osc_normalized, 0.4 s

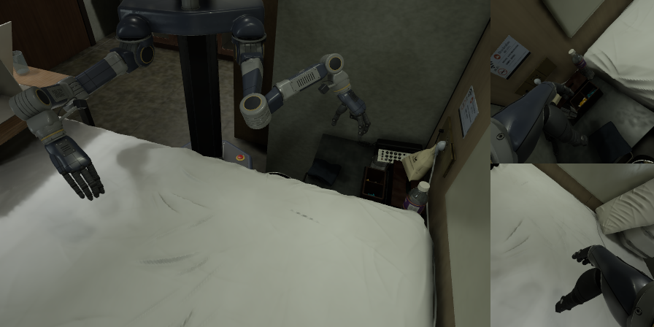R 649 -252 825, 0 0 -100, 67 74 0, 96, tips 15 -10 124, 21 103 125, 4 104 125, -13 103 122, -28 102 103. L 345 559 767, 0 0 -100, -61 -79 0, 89, tips 15 5 124, 24 -98 126, 6 -99 125, -10 -40 66, -21 -39 60. Base. Camera 1294 149 1481, -73 3 -68, 3 100 1

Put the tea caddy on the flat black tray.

done
